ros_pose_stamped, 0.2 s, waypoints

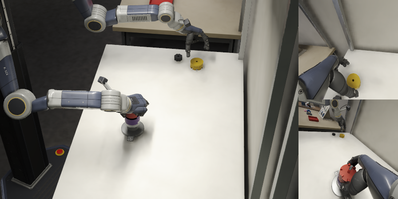R 500 7 97, -27 23 -94, 50 86 7, 50, tips 16 14 124, 24 79 125, 6 79 125, -10 43 56, -22 42 51. L 560 484 89, 28 -15 -95, -47 -88 0, 84, tips 15 3 125, 24 -96 126, 7 -96 125, -10 -40 66, -21 -39 60. Base. Camera 1199 -1140 1357, -36 65 -67, 88 47 -1
right_pose: {position: {x: 0.5002, y: 0.0066, z: 0.0968}, orientation: {x: -0.249, y: -0.952, z: -0.079, w: 0.162}}
right_gripper: {position: 0.0497}
right_thumb: {thumb_x: 0.0157, thumb_y: 0.0144, thumb_z: 0.1240}
right_index: {index_x: 0.0238, index_y: 0.0791, index_z: 0.1250}
right_middle: {middle_x: 0.0060, middle_y: 0.0791, middle_z: 0.1252}
right_ring: {ring_x: -0.0099, ring_y: 0.0429, ring_z: 0.0558}
right_little: {little_x: -0.0219, little_y: 0.0418, little_z: 0.0506}
left_pose: {position: {x: 0.5600, y: 0.4844, z: 0.0889}, orientation: {x: 0.957, y: -0.241, z: 0.158, w: 0.040}}
left_gripper: {position: 0.0840}
left_thumb: {thumb_x: 0.0148, thumb_y: 0.0028, thumb_z: 0.1248}
left_index: {index_x: 0.0238, index_y: -0.0960, index_z: 0.1257}
left_middle: {middle_x: 0.0067, middle_y: -0.0963, middle_z: 0.1254}
left_ring: {ring_x: -0.0101, ring_y: -0.0404, ring_z: 0.0661}
left_little: {little_x: -0.0211, little_y: -0.0392, little_z: 0.0596}
base: {forward: 0.0000, left: 0.0000, turn_left: 0.000}

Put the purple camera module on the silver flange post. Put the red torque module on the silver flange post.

right_pose: {position: {x: 0.5008, y: 0.0078, z: 0.0971}, orientation: {x: -0.211, y: -0.961, z: -0.072, w: 0.165}}
right_gripper: {position: 0.0346}
right_thumb: {thumb_x: 0.0153, thumb_y: 0.0295, thumb_z: 0.1220}
right_index: {index_x: 0.0229, index_y: 0.0724, index_z: 0.1251}
right_middle: {middle_x: 0.0059, middle_y: 0.0745, middle_z: 0.1241}
right_ring: {ring_x: -0.0100, ring_y: 0.0431, ring_z: 0.0557}
right_little: {little_x: -0.0212, little_y: 0.0410, little_z: 0.0513}
left_pose: {position: {x: 0.5598, y: 0.4843, z: 0.0890}, orientation: {x: 0.957, y: -0.241, z: 0.158, w: 0.040}}
left_gripper: {position: 0.0841}
left_thumb: {thumb_x: 0.0147, thumb_y: 0.0027, thumb_z: 0.1248}
left_index: {index_x: 0.0239, index_y: -0.0961, index_z: 0.1257}
left_middle: {middle_x: 0.0067, middle_y: -0.0965, middle_z: 0.1254}
left_little: {little_x: -0.0208, little_y: -0.0392, little_z: 0.0597}
base: {forward: 0.0001, left: 0.0000, turn_left: 0.000}
